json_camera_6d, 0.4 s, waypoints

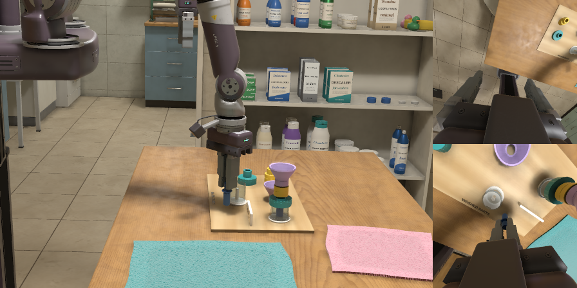R 26 85 1388, -3 96 27, 73 21 -65, 12. L -87 -286 1726, -3 96 27, 16 28 -95, 94. Base. Camera 538, 3 -96 -27
{"right": {"position": [0.026, 0.085, 1.388], "rotation": [0.683, -0.178, 0.708, 0.730, 0.207, -0.652], "gripper": 0.012}, "left": {"position": [-0.087, -0.286, 1.726], "rotation": [0.986, -0.012, 0.164, 0.160, 0.277, -0.947], "gripper": 0.094}, "base": [0.000, 0.000, 0.000]}

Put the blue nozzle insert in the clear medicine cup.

{"right": {"position": [0.037, 0.027, 1.391], "rotation": [0.427, -0.234, 0.873, 0.904, 0.141, -0.404], "gripper": 0.009}, "left": {"position": [-0.088, -0.287, 1.727], "rotation": [0.987, -0.013, 0.163, 0.160, 0.276, -0.948], "gripper": 0.094}, "base": [0.000, 0.000, 0.000]}
